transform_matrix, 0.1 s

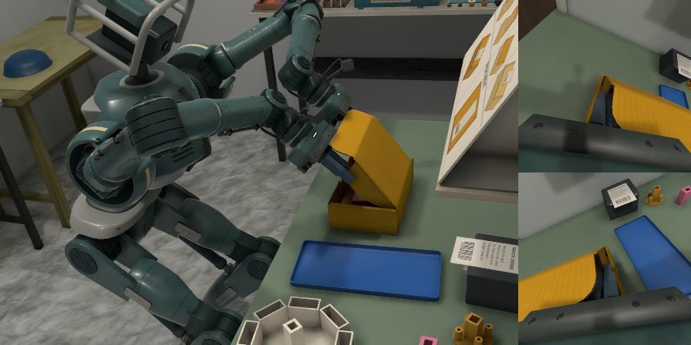R 514 -76 866, 75 -4 -67, -12 -99 -8, 2. L 517 94 869, 74 2 -67, 11 -99 9, 2. Base. Camera 783 -1037 1529, -37 76 -53, 93 35 -14
right matrix: 0.655 -0.121 0.745 0.514 -0.143 -0.989 -0.035 -0.076 0.742 -0.084 -0.666 0.866; gripper: 0.002
left matrix: 0.663 0.108 0.741 0.517 0.138 -0.990 0.021 0.094 0.736 0.088 -0.671 0.869; gripper: 0.002
base: 0.000 0.000 0.000

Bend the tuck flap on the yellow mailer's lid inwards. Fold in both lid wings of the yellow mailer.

right matrix: 0.602 -0.097 0.793 0.508 -0.125 -0.992 -0.026 -0.077 0.789 -0.083 -0.609 0.858; gripper: 0.000
left matrix: 0.611 0.084 0.787 0.512 0.118 -0.993 0.015 0.094 0.783 0.084 -0.617 0.860; gripper: 0.000
